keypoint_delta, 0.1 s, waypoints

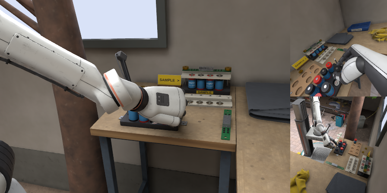R 41 364 749, -1 63 77, 100 3 -2, 13, tips 21 42 176, 22 89 178, 10 64 89, -14 60 80, -31 59 72. Base. Camera 438, -3 39 92, 100 7 0

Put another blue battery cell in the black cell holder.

R500499501515502498488501499t502515497i502486496m500500500r499500501l501500501 B500500500
